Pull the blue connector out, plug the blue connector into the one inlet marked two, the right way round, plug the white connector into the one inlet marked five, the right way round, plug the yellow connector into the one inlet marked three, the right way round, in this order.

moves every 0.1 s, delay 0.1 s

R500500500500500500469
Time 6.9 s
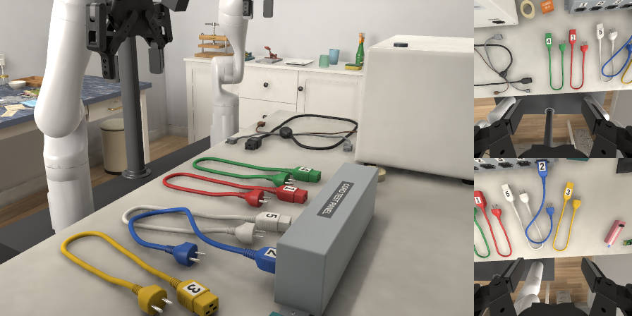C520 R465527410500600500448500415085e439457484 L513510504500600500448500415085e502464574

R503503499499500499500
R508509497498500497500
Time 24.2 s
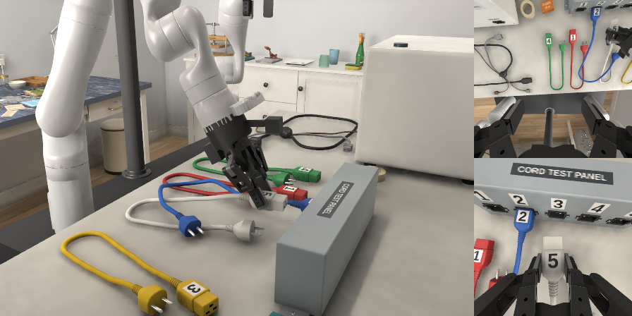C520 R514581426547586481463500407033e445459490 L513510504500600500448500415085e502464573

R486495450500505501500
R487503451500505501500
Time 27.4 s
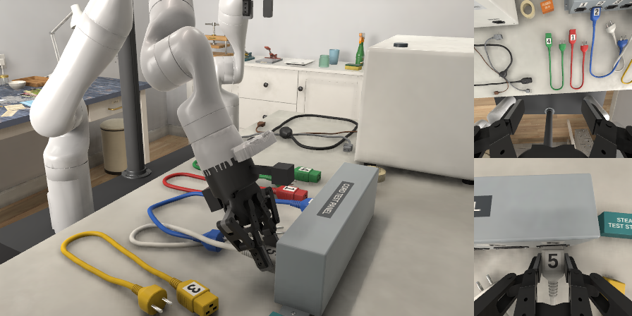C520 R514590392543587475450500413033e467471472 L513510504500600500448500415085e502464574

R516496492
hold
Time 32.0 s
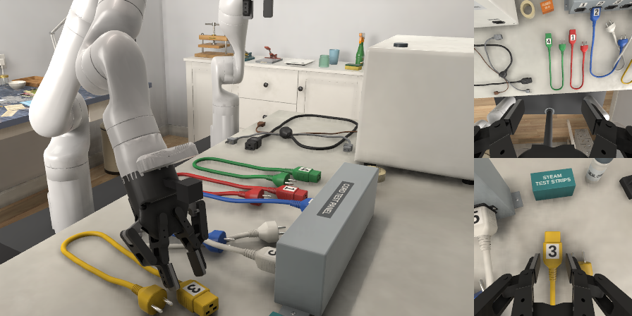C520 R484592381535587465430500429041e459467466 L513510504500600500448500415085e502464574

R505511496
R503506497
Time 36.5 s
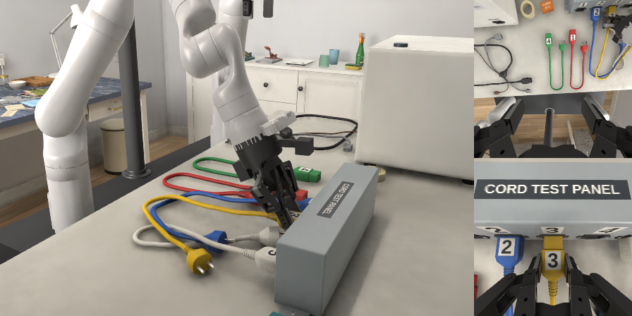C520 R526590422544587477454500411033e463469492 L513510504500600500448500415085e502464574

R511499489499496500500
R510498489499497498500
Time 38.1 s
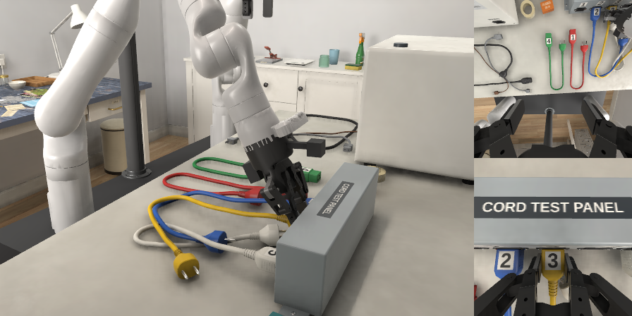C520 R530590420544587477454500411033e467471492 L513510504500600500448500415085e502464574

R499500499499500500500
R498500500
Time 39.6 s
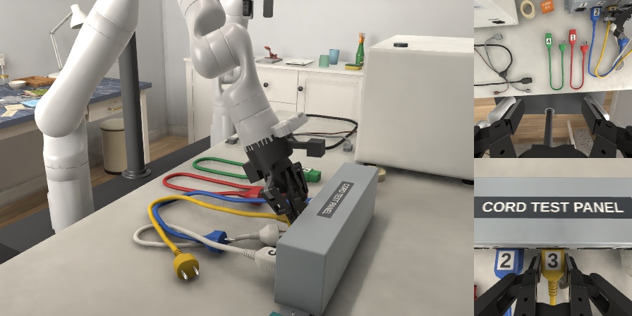C520 R530590420544587477454500411033e466471492 L513510504500600500448500415085e502464574

hold
hold
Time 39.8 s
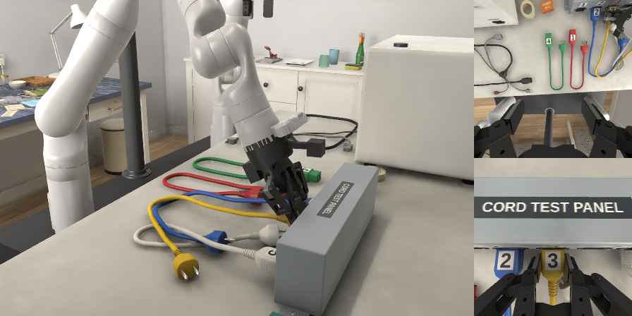C520 R530590420544587477454500411041e466471492 L513510504500600500448500415085e502464574

hold
hold
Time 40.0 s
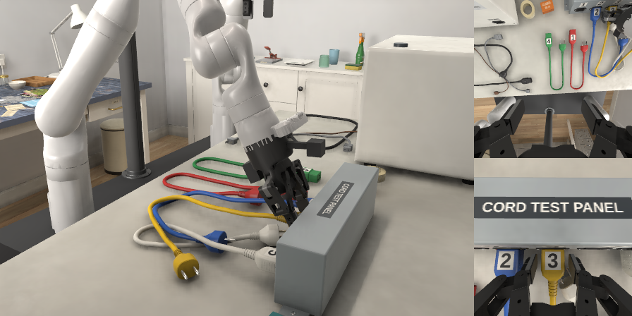C520 R530590420544587477454500411050e466471492 L513510504500600500448500415085e502464574

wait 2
R497494501
R494486502
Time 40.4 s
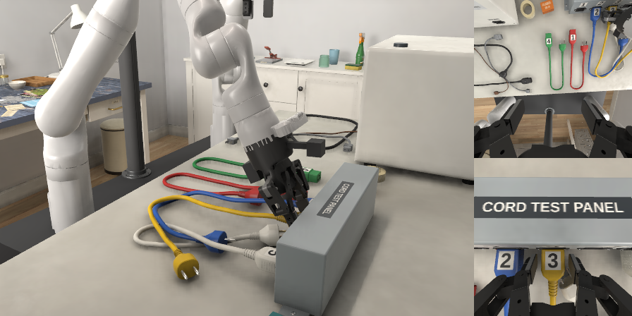C520 R530590420544587477454500411050e466471492 L513510504500600500448500415085e502464574

R492473504
R490465506
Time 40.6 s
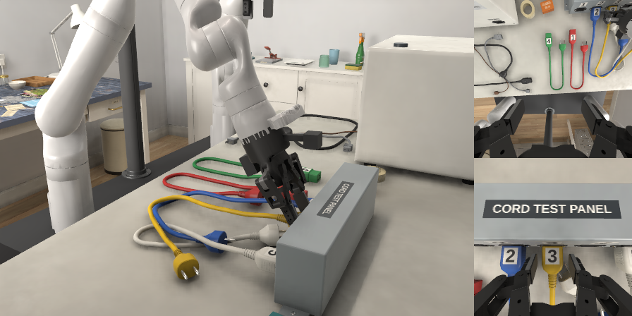C520 R528585421544587477454500411050e464469493 L513510504500600500448500415085e502464574

R487460507
R485462507
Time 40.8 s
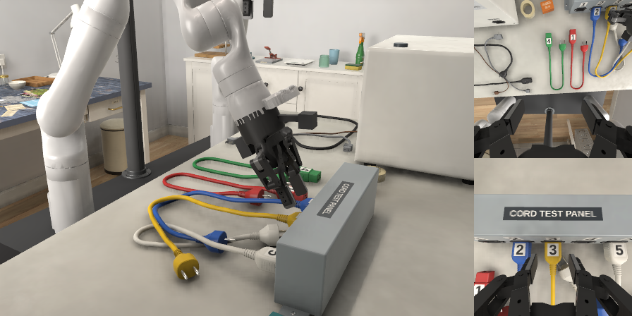C520 R526577422544587477454500411050e457466496 L513510504500600500448500415085e502464573

R487466507
R490473505
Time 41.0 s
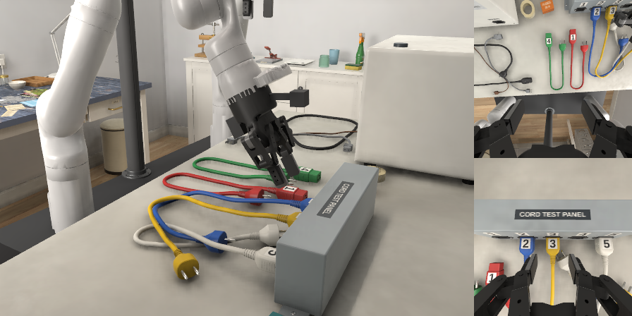C520 R523568424544587477454500411050e449463499 L513510504500600500448500415085e502464573

R493482504
R496489502
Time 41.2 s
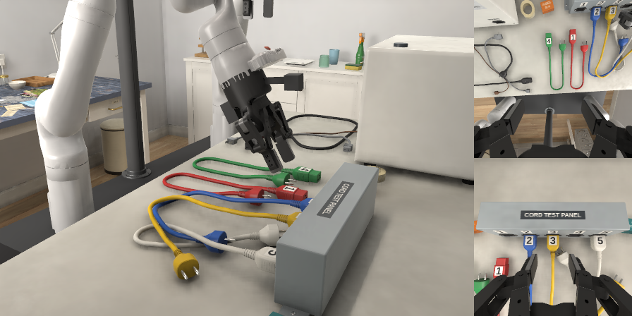C520 R520563425544587477454500411050e444461500 L513510504500600500448500415085e502464573

hold
R500499500
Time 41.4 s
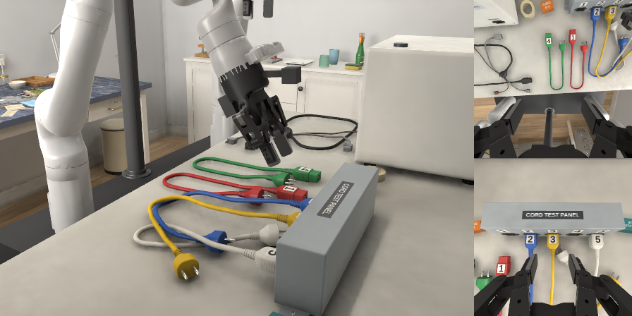C520 R520561425544587477454500411050e442460501 L513510504500600500448500415085e502464573

hold
hold
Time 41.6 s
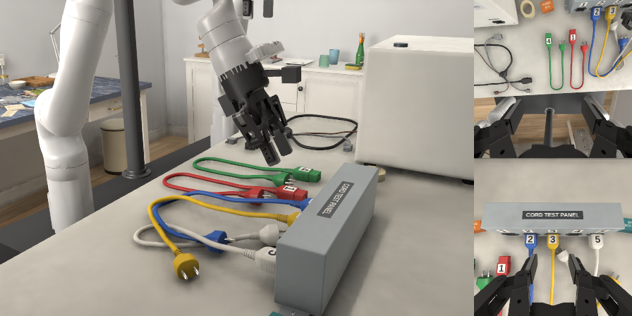C520 R520561425544587477454500411050e442460501 L513510504500600500448500415085e502464574

R500500500
hold
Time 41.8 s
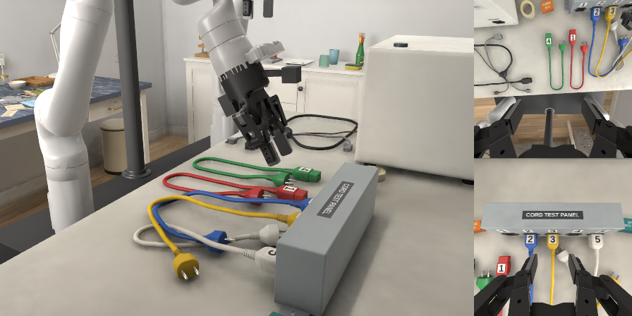C520 R520561425544587477454500411050e442460501 L513510504500600500448500415085e502464574

hold
hold
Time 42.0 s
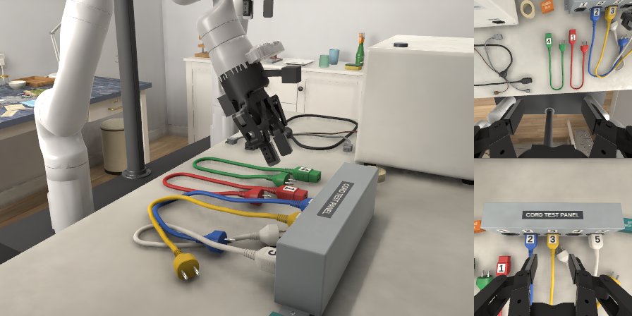C520 R520561425544587477454500411050e442460501 L513510504500600500448500415085e502464574

hold
hold
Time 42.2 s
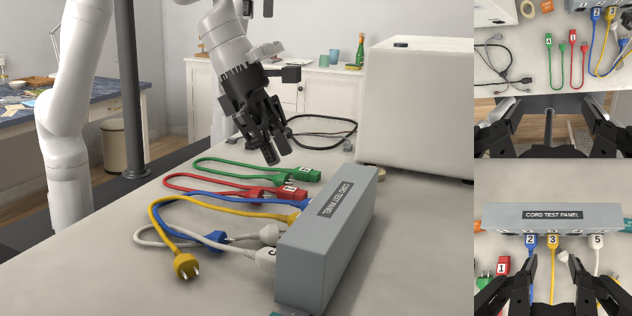C520 R520561425544587477454500411050e442460501 L513510504500600500448500415085e502464574

done
